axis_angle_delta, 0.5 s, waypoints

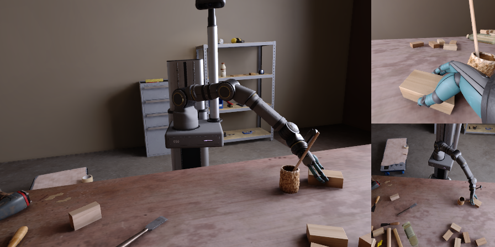R 483 530 31, 26 63 -73, 92 -39 0, 58, tips 13 2 105, 18 73 106, 4 73 105. Camera 1392 94 477, -97 -7 -24, -6 100 -6

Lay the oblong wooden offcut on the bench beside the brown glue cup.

position: -0.2 0.0 2.9; gripper: 8.1; thumb: 0.0 -1.2 -0.1; index: 0.0 1.4 0.0; middle: 0.0 1.5 0.0
